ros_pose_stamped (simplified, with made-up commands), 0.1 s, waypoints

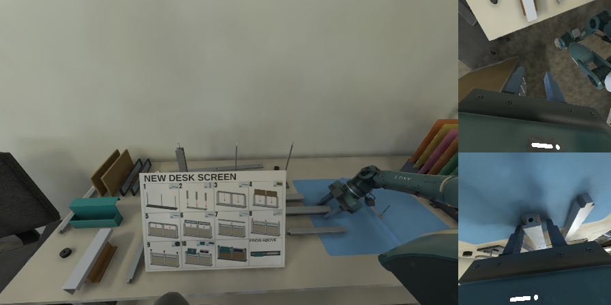R 390 -503 17, 14 52 -85, -96 26 0, 46. L 277 370 290, 0 0 -100, -72 -70 0, 42. Base. Head -17 35. Camera 113 -26 583, 78 -24 -57, -29 -96 0
right_pose: {position: {x: 0.3903, y: -0.5032, z: 0.0175}, orientation: {x: -0.583, y: 0.763, z: 0.169, w: 0.221}}
right_gripper: {position: 0.0464}
left_pose: {position: {x: 0.2765, y: 0.3697, z: 0.2897}, orientation: {x: 0.921, y: -0.389, z: 0.000, w: 0.001}}
left_gripper: {position: 0.0419}
base: {forward: 0.0000, left: 0.0000, turn_left: 0.000}
head: {pan: -0.299, tilt: 0.612}

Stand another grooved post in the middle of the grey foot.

right_gripper: {position: 0.0174}
left_pose: {position: {x: 0.2764, y: 0.3697, z: 0.2896}, orientation: {x: 0.920, y: -0.392, z: -0.002, w: 0.000}}
base: {forward: -0.0004, left: 0.0003, turn_left: 0.000}
